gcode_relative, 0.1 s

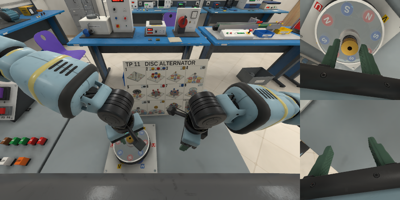R 334 -141 96, 0 0 -100, 92 -38 0, 70. L 334 81 105, 0 0 -100, -45 89 0, 39. Base. Head 0 50. Camera 185 0 520, 64 0 -76, 0 -100 0

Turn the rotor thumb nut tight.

T2 G91 G1 X0.0 Y0.6 Z0.0 A-0.3 B-0.2 C11.8 S38.9
